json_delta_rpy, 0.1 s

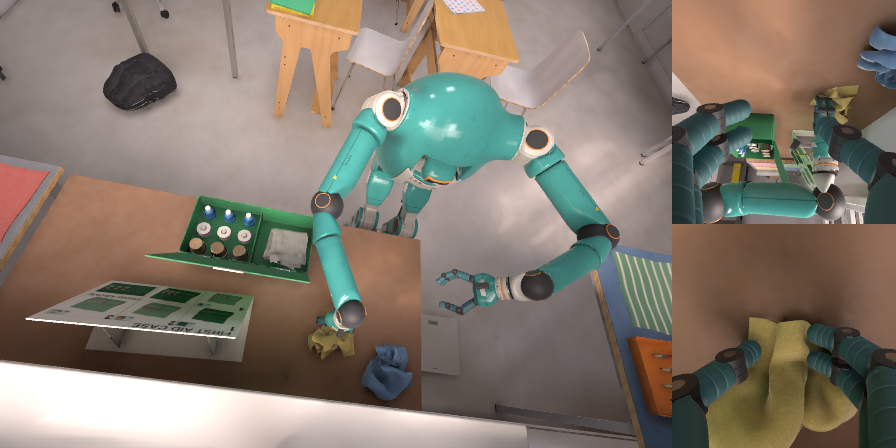R 641 -251 20, -1 -1 -100, 0 100 -1, 35, tips 0 -26 146, 12 26 147, -12 26 147. L 533 34 197, 0 -64 -77, 100 1 0, 49, tips 0 34 146, 12 -33 147, -12 -33 147. Base. Camera 799 -416 1028, -45 11 -89, -12 98 18

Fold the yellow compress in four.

{"right": {"position": {"x": 0.2, "y": 0.1, "z": -0.9}}}
